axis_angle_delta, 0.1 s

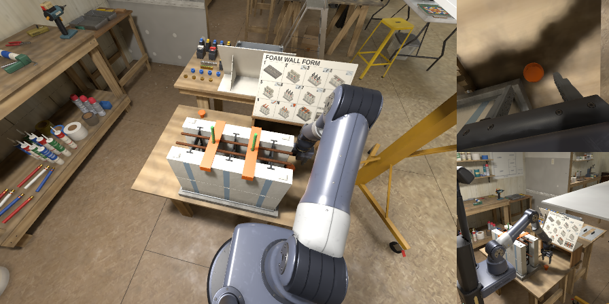R 560 -54 108, 0 0 -100, 0 -100 0, 75. Base. Head 13 56. Camera 11 169 908, 55 13 -83, 22 -97 0

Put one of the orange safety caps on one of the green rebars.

position: 0.0 0.0 -0.5; rotation: 0.01 -0.99 -0.14 0.2
base: 0.0 0.0 0.0
